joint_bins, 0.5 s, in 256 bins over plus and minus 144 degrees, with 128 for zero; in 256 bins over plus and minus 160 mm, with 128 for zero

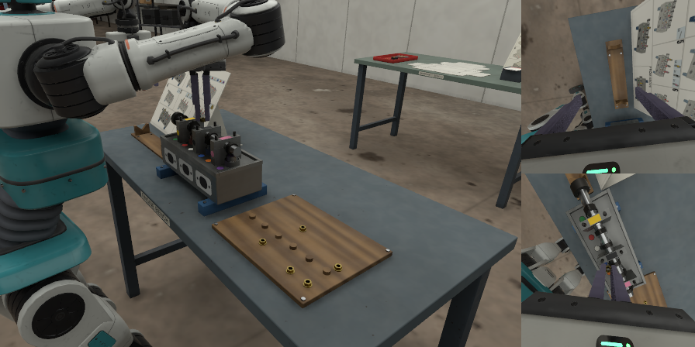R joints 105 26 -90 104 -76 93 -150, 412 -75 204, 1 -1 -100, 74 -67 1, 12. L joints 105 62 -90 102 -80 101 -57, 443 324 214, 0 0 -100, 99 -15 0, 128. Torso joints 359. Base. Camera -178 -865 504, 65 63 -43, 70 -71 1

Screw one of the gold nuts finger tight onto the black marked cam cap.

127 126 128 127 127 127 126 0 128 128 128 128 128 128 128 255 128 128 128 128
